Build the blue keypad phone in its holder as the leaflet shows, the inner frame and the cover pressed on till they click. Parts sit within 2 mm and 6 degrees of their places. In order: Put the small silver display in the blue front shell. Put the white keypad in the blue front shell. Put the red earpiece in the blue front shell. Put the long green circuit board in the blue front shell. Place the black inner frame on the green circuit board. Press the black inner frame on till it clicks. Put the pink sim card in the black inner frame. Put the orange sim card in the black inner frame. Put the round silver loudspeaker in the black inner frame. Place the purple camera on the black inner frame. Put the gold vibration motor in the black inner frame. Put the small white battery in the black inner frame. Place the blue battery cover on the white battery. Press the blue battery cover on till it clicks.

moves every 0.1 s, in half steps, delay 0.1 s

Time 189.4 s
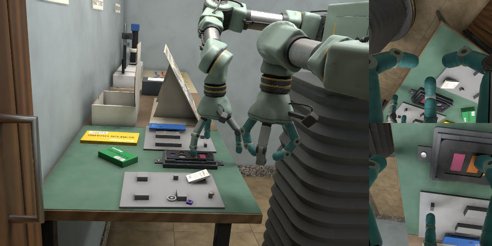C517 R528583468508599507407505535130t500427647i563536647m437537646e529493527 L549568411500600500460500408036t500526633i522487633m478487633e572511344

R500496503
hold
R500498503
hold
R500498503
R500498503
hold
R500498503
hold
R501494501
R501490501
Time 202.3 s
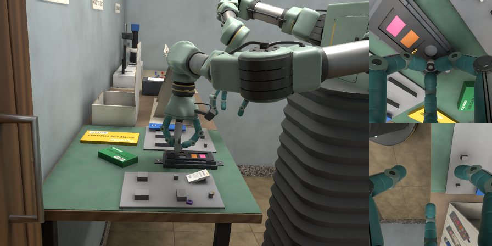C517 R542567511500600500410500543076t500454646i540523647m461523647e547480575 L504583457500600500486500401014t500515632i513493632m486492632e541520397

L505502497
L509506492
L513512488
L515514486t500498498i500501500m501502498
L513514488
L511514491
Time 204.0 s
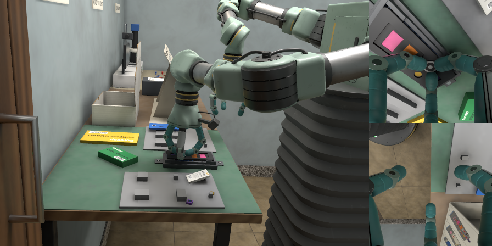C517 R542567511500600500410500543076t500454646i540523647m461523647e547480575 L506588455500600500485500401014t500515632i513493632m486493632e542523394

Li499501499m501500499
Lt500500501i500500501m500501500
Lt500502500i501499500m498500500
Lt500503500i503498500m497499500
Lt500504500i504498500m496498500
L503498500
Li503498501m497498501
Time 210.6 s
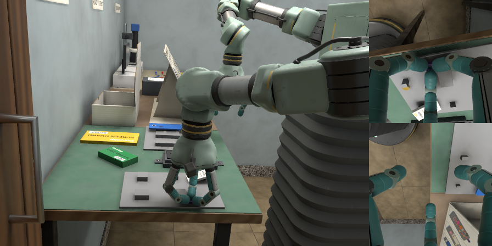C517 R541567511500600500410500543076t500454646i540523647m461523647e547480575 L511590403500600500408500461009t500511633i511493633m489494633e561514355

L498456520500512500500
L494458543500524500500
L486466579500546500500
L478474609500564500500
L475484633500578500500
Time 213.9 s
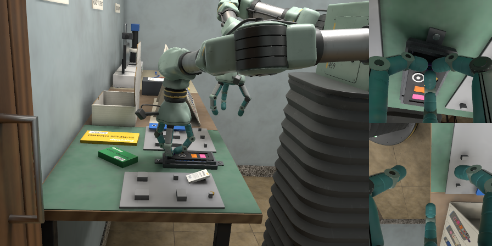C517 R542567511500600500410500543076t500454646i540523647m461523647e547480575 L499587457500600500425500566009t500511632i512494633m489493633e538510401

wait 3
Lt500499499i498501499m502501499
Lt500499500i499500500m501500500
Lt500501500i501499500m499499500
Lt500503500i503499500m497499500
L503502497t500505500i504498500m496498500
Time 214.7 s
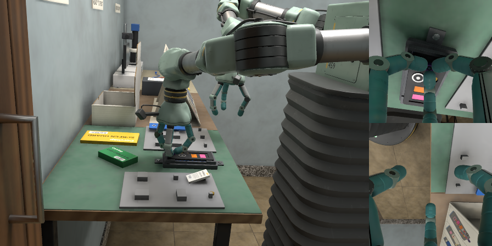C517 R542567511500600500410500543076t500454646i540523647m461523647e547480575 L499587457500600500425500566010t500512632i513493633m489492633e538510401

Li504498500m496498500
Lt500503500
Li502498500
L504494498i502499501m498499501
L503488500i501499501m498499501
L503478500
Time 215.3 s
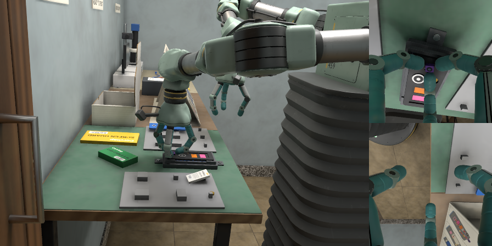C517 R542567511500600500410500543076t500454646i540523647m461523647e547480575 L499588457500600500425500566019t500516632i517491633m485490633e538510401

L501468499t500501500i499501500m499500500
L503462497i498501500m501501500
L503462497
L504470498
Lt500500501
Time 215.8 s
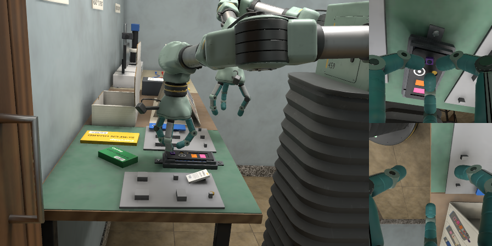C517 R542567511500600500410500543076t500454646i540523647m461523647e547480575 L499582457500600500425500566019t500517632i515492633m485490633e538506400

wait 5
L503496497
hold
hold
L505498497499486499500t500506500i505497500m495498500
L507502498500470497500
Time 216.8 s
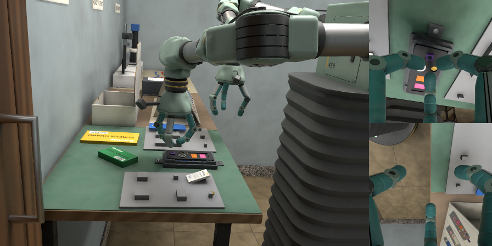C517 R542567511500600500410500543076t500454646i540523647m461523647e547480575 L499580457500600500424500565020t500518633i516491633m485490633e538505400

L510504498498446493500
L511508499498426490500
L513508501497414489500
L514508502497410489500
L513506501495422490500
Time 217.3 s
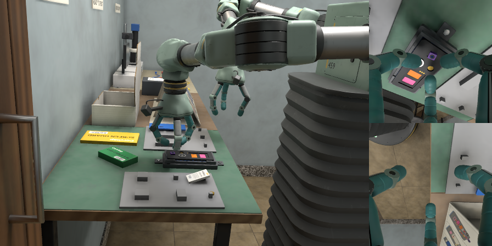C517 R541567511500600500410500543076t500454646i540523647m461523647e547480575 L501582457507600500403506523030t500523633i520489633m480489633e538508401

L510506501497438492500
L508506500497462495500
L506510500
L504514498
L504516498500498500500
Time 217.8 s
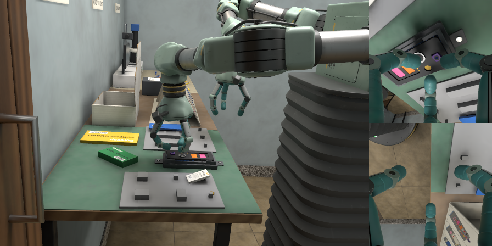C517 R542567511500600500410500543076t500454646i540523647m461523647e547480575 L502585458510599500401510495030t500523633i520489633m480489633e538511402

L503514497
L503508497
L504504498
hold
L508498500
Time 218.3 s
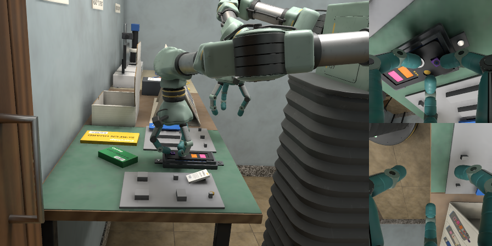C517 R541567511500600500410500543076t500454646i540523647m461523647e547480575 L502586458510599500401510494030t500523633i520489633m480489633e538512403

hold
L507498498
L504496498
L504492498
L504484498
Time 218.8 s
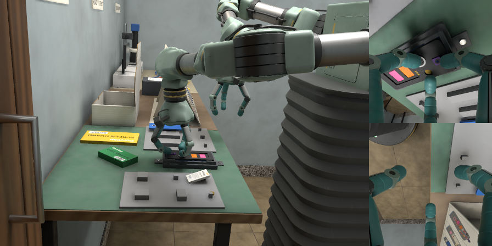C517 R541567511500600500410500543076t500454646i540523647m461523647e547480575 L503586458510599500401510494030t500523633i520489633m480489633e538512402

L500474497500500506500
L496468499499500510500
L490468499500500516500
L489472501498500517500
L491480498498500514500
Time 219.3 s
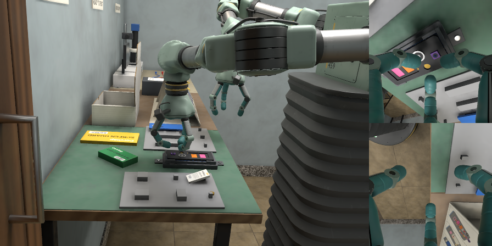C517 R542567511500600500410500543076t500454646i540523647m461523647e547480575 L502582458504600500400504494030t500523633i520489633m480489633e538509400

L496488499
hold
L501498499501500501500
hold
hold
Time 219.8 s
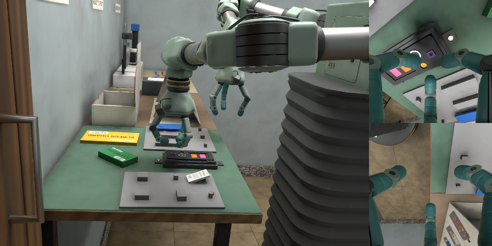C517 R541567511500600500410500543076t500454646i540523647m461523647e547480575 L500580458500600500400500494030t500523633i520489633m480489633e538508400

hold
L510498485500498500500t500494500i495503500m505503500
L518500471500496500500
L533502439500492500500t500494500i495503500e515514438
L547504414500488500500t500494496i492504494m508505494e527512406
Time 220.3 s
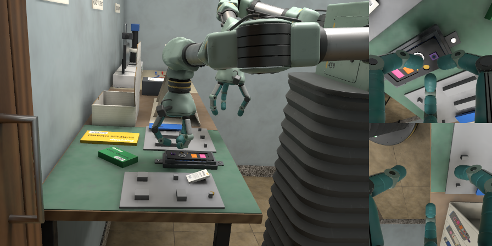C517 R541567511500600500410500543076t500454646i540523647m461523647e547480575 L502581455500600500400500493020t500518633i516491633m485491633e539508396

L557506390500484500500t500499499i498500499m501501499
L564508380500482500500t500497497i493504495m507504495
L566508377500480500500t500502502i502499502m497498502
L566508377500480500500
L567508380500482500500i504498503m496498503
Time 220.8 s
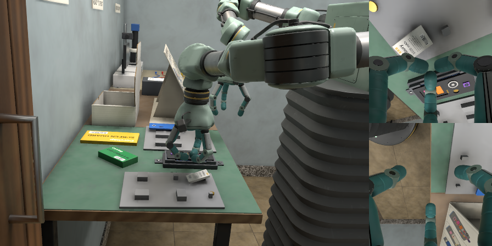C517 R542567511500600500410500543076t500454646i540523647m461523647e547480575 L514583432500600500402499481013t500516632i512493631m487493631e549510372

L563508387500484500500
L553506408500486500500
L539504433
L523500462499494499500
hold
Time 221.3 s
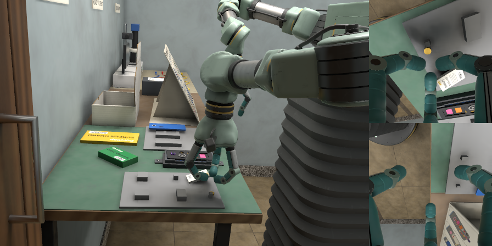C517 R542567511500600500410500543076t500454646i540523647m461523647e547480575 L523584414499600500404499472017t500517633i514492632m486492633e560511356

L504498496
hold
hold
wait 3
L502498504
hold
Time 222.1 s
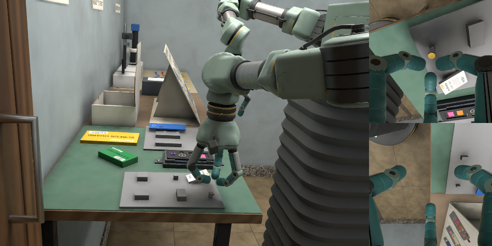C517 R542567511500600500410500543076t500454646i540523647m461523647e547480575 L524584413500600499404500472017t500517633i514492632m486492633e560510355

hold
hold
hold
L503504500
L503512500
L501522501
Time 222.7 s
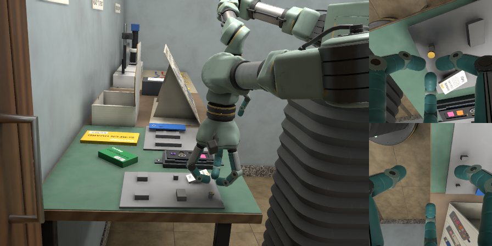C517 R542567511500600500410500543076t500454646i540523647m461523647e547480575 L524585414500600499404500472017t500517633i514492632m486492633e560511356

L501528501
L499528501
L500526500501500501500
L501520501
L503514500
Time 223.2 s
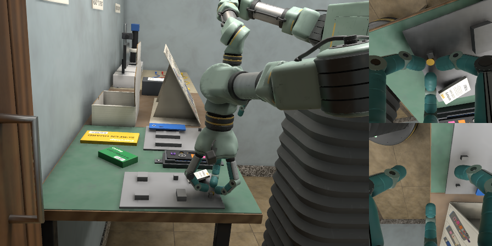C517 R541567511500600500410500543076t500454646i540523647m461523647e547480575 L523591414500600500404500472017t500517633i514492632m486492633e560515356

hold
L503502500500500500500
hold
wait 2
Lt500495500i496502500m504502500
hold
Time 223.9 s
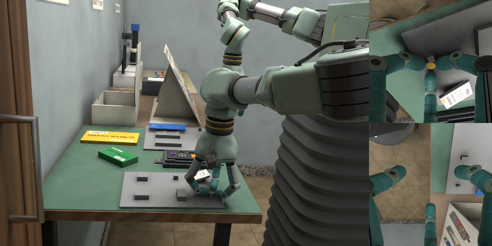C517 R542567511500600500410500543076t500454646i540523647m461523647e547480575 L523592414500600500404500472016t500516633i514492633m486492633e560515356

Lt500495500i496502500m505502500
Lt500495500i496502500m505502500
Lt500501500i500500499m504503500
L501498501m504503500
Lt500498499i498502499m501501499
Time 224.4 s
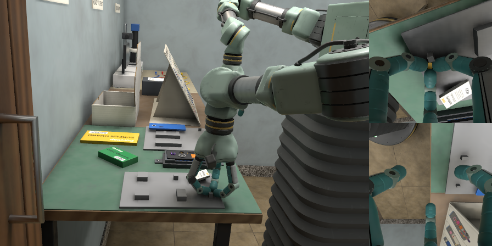C517 R542567511500600500410500543076t500454646i540523647m461523647e547480575 L523592414500600500404500472007t500513633i511493632m493496633e560515356

Lt500496498i496502499m502501498
Li496503498
hold
hold
L503492500
L503486500
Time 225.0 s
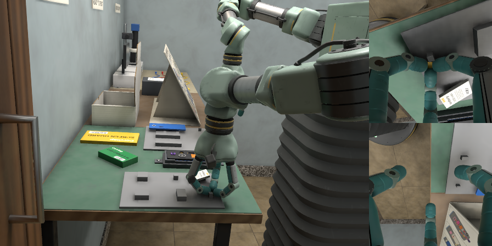C517 R542567511500600500410500543076t500454646i540523647m461523647e547480575 L523592414500600500404500472006t500512633i511493633m492496632e560515357

L503474500
L500464503
L497456519
L492456539
L484464572i496501498
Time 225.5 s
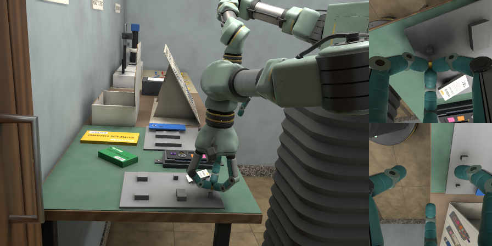C517 R542567511500600500410500543076t500454646i540523647m461523647e547480575 L523586415500600500404500472006t500511633i511494633m492495633e559512357

L475474598
L470484621
L467492631
L468496635
L468496635
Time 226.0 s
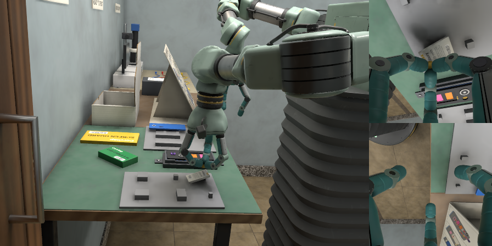C517 R541567511500600500410500543076t500454646i540523647m461523647e547480575 L517582436500600500404500472006t500511633i510494633m491495633e547512376

L468496632
L470496624
L476498599
L484498572
L492498539
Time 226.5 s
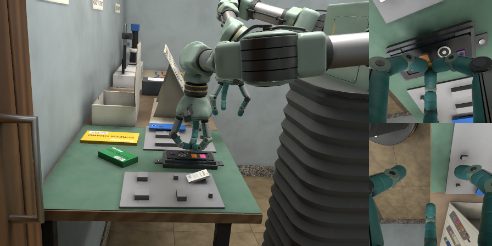C517 R541567511500600500410500543076t500454646i540523647m461523647e547480575 L511582460500600500404500472006t500511633i510494633m491495633e539513398

hold
hold
hold
hold
hold
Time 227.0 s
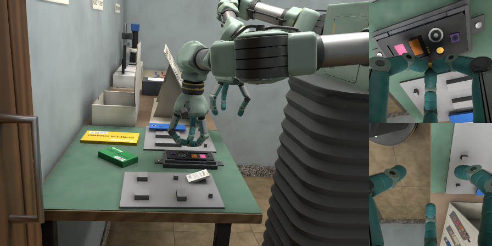C517 R542567511500600500410500543076t500454646i540523647m461523647e547480575 L510582464500600500404500472006t500511633i510494633m491495633e539513400

hold
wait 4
L497502495
L490506491
L482512487
L478514486
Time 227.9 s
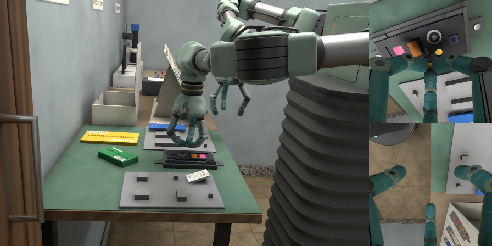C517 R542567511500600500410500543076t500454646i540523647m461523647e547480575 L509584463500600500404500472006t500511633i510494633m491495633e539513400

L481514488
L487512491
L494508495
L498506496
L501504499
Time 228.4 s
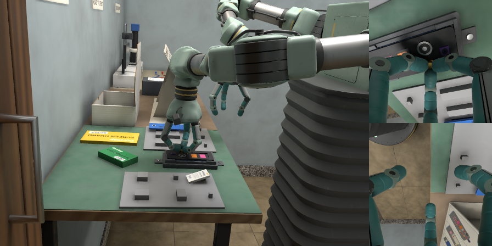C517 R541567511500600500410500543076t500454646i540523647m461523647e547480575 L506586461500600500404500472006t500511633i510494633m491495633e539515400

Lt500499499i496501497m503500498
L503502500
L503502497m504500498
L503502497t500498499
Li497502499m503502498
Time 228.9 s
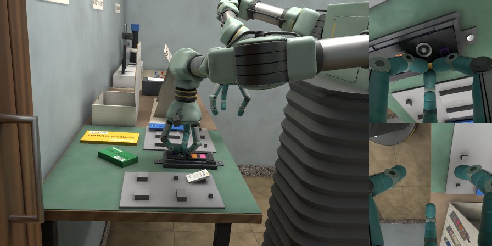C517 R542567511500600500410500543076t500454646i540523647m461523647e547480575 L506587461500600500404500472006t500512633i509493632m492494633e539515400

hold
hold
hold
hold
Lt500498499i498501498m502502498
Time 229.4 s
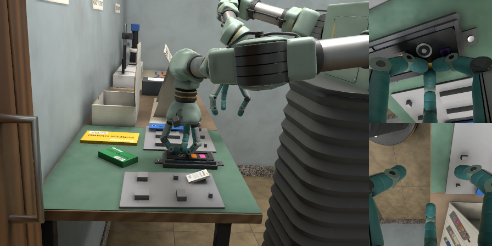C517 R541567511500600500410500543076t500454646i540523647m461523647e547480575 L506587461500600500404500472006t500511633i509493633m492494633e539516400

Lt500499500i499500500m501501500
Lt500501500i501500500m499500500
Lt500502500i502499500m498499500
Lt500504500i504498500m496498500
Lt500504500m495497500
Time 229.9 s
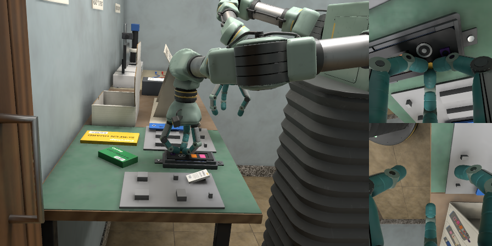C517 R541567511500600500410500543076t500454646i540523647m461523647e547480575 L506587461500600500404500472010t500513633i511493633m490493633e539516400

Lm496498500
hold
L503496500
L503490500
L503482500i500501500
L503472497
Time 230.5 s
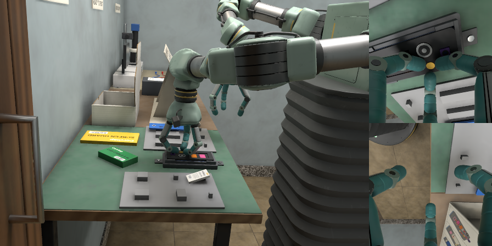C517 R541567511500600500410500543076t500454646i540523647m461523647e547480575 L506587461500600500404500472016t500516633i513491633m486491633e539515400

L503464497
L503464497
L501468499
L503478500
hold
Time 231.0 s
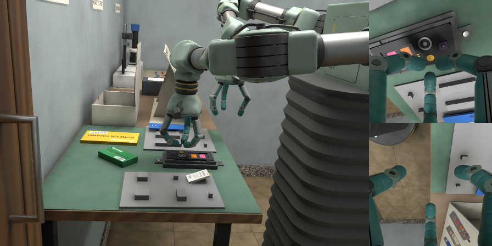C517 R542567511500600500410500543076t500454646i540523647m461523647e547480575 L506581461500600500404500472016t500516633i513492633m486491633e539511400

hold
hold
hold
L508498485499492499500t500508500i507496500m493497500
L512498471494482498500t500514500i513493500m488494500
L522500445490466496500
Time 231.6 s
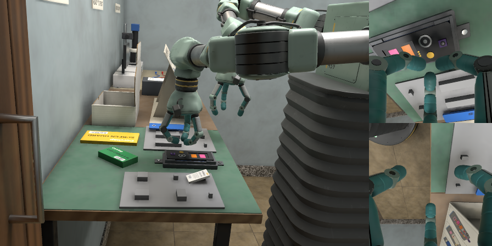C517 R541567511500600500410500543076t500454646i540523647m461523647e547480575 L506580461500600499405500470022t500520633i516491633m484490633e539511399

L530500425486452495500
L537502407483440495500i503498500
L540502401481436497500
L541502400480436498500
L540502404479438500500
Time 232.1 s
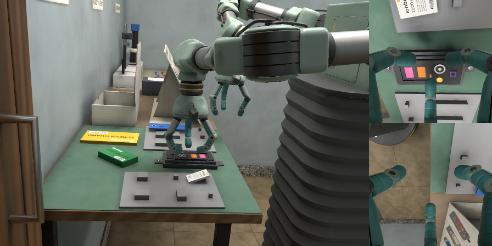C517 R542567511500600500410500543076t500454646i540523647m461523647e547480575 L512581445505599490421498439044t500530633i526485633m474485633e542510388

L534500420482448500500
L526500440484460500500
L515498465
L509498484494488500500
hold
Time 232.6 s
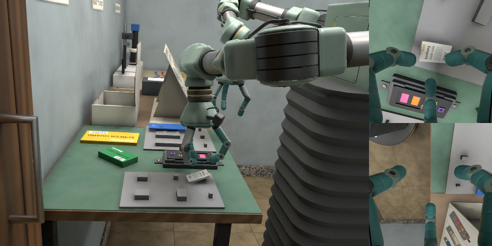C517 R542567511500600500410500543076t500454646i540523647m461523647e547480575 L517581432509598482442490419044t500530633i526485633m474485633e544510381

hold
hold
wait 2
L503506497
L504514493500502500500
L506524490
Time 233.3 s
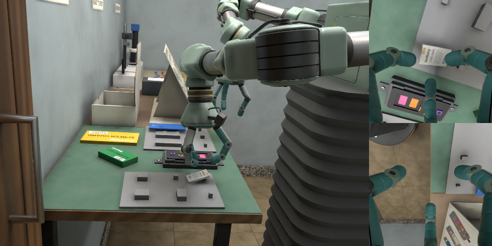C517 R542567511500600500410500543076t500454646i540523647m461523647e547480575 L517582431509598481443489418044t500530633i526485633m474485633e544510381

L506528487
L506530490500502500500
L504528493
L504522496
L503514497
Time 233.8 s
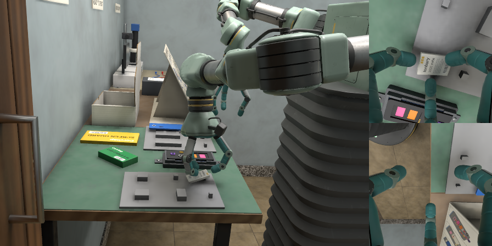C517 R542567511500600500410500543076t500454646i540523647m461523647e547480575 L518588429509598481442489419044t500530633i526485633m474485633e545514380

L503506497
L504502493
L505500486
L504500480
L506500476
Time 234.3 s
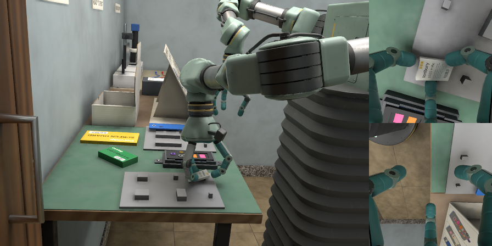C517 R542567511500600500410500543076t500454646i540523647m461523647e547480575 L518589428509598481442489419044t500530633i526485633m474485633e546515379

L507500474
L507500474
L507498474
L506498478
L505498483
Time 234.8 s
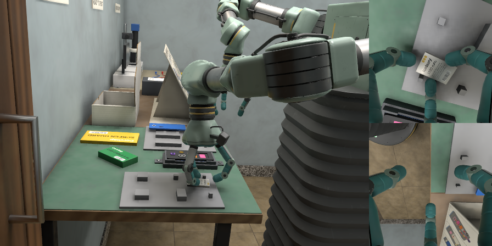C517 R542567511500600500410500543076t500454646i540523647m461523647e547480575 L519590423509598481442490419044t500530633i526485633m474485633e548515375

L504496493
L503494497
L501488501
L501482501
L501474501503496503500
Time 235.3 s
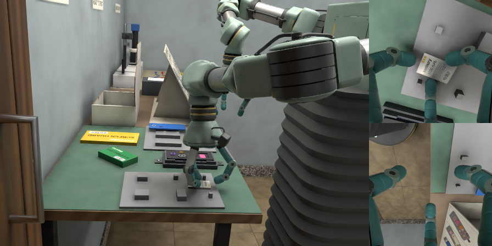C517 R542567511500600500410500543076t500454646i540523647m461523647e547480575 L519589422509598481442489419044t500530633i526485633m474485633e548514374

L503468500506492505500
L503468500515478510500
L503472500522466514500
L504482501528458517500
L503488500526460515500
